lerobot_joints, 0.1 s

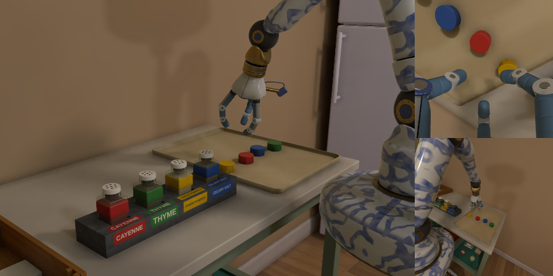R joints 21 17 25 116 -14 33 -95, 521 4 123, 27 1 -96, -29 96 -8, 53, tips 0 -35 146, 29 17 146, -30 17 146. Torso joints 522. Base. Camera -204 930 444, 64 -71 -29, -74 -67 0
{"j1.pos": 20.9, "j2.pos": 17.5, "j3.pos": 24.5, "j4.pos": 116.0, "j5.pos": -13.5, "j6.pos": 32.7, "j7.pos": -95.2, "grip.pos": 37, "thumb_x.pos": 0.0, "thumb_y.pos": -35.2, "thumb_z.pos": 146.5, "index_x.pos": 29.2, "index_y.pos": 16.8, "index_z.pos": 146.0, "middle_x.pos": -29.6, "middle_y.pos": 17.1, "middle_z.pos": 146.3, "t1.pos": 521.8, "forward.pos": 0.0, "left.pos": 0.0, "turn_left.pos": 0.0}

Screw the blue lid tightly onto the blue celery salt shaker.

{"j1.pos": 24.7, "j2.pos": 25.4, "j3.pos": 23.6, "j4.pos": 106.9, "j5.pos": -15.6, "j6.pos": 42.8, "j7.pos": -105.0, "grip.pos": 38, "thumb_x.pos": 0.0, "thumb_y.pos": -35.3, "thumb_z.pos": 146.6, "index_x.pos": 30.0, "index_y.pos": 17.4, "index_z.pos": 146.1, "middle_x.pos": -30.3, "middle_y.pos": 17.7, "middle_z.pos": 146.1, "t1.pos": 521.8, "forward.pos": 0.0, "left.pos": -0.1, "turn_left.pos": 0.0}
